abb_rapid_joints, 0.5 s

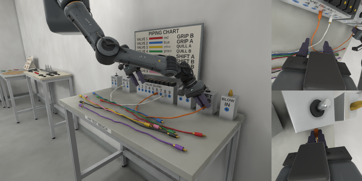R joints 28 26 -21 57 -15 -47 -9, 665 -425 56, 52 -23 -82, 49 -70 51, 14. L joints 21 -2 -70 92 7 -81 103, 389 -174 134, 43 -20 -88, 52 -75 42, 50. Torso joints 605. Base. Camera 215 -1103 344, 15 95 -26, 99 -16 -3
T_ROB_R: MoveAbsJ [28.1,26.2,-20.9,56.9,-15.3,-47.4,-9.3], vmax, fine, tool0;
T_ROB_R: g_MoveTo 13.5;
T_ROB_L: MoveAbsJ [21.3,-2.1,-69.8,91.7,6.7,-81.2,102.9], vmax, fine, tool0;
T_ROB_L: g_MoveTo 50.4;
Set_torso [605.5];
Set_base [0.0,0.0,0.0];

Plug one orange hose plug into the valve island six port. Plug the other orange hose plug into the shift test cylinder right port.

T_ROB_R: MoveAbsJ [29.8,25.1,-22.1,54.7,-14.0,-46.7,-9.8], vmax, fine, tool0;
T_ROB_R: g_MoveTo 0.3;
T_ROB_L: MoveAbsJ [21.3,-2.0,-69.6,91.8,6.6,-81.2,102.8], vmax, fine, tool0;
Set_base [-0.1,0.0,0.0];
